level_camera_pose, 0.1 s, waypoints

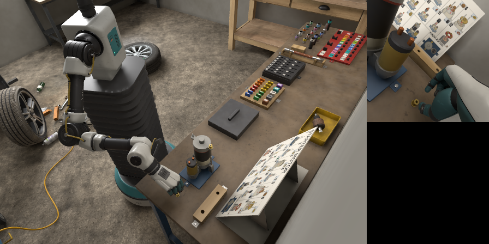R -120 911 474, 10 99 -6, 88 -12 -47, 12, tips 15 27 125, 15 66 125, 7 43 74, -10 40 66, -21 39 59. Base. Camera 970, -7 73 68, 100 10 0
R470728368510599494588488453012t500500500i500500500m500500500r500500500l500500500 B500500500

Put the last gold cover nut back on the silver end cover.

R470729368510599494588488454012 B499500500
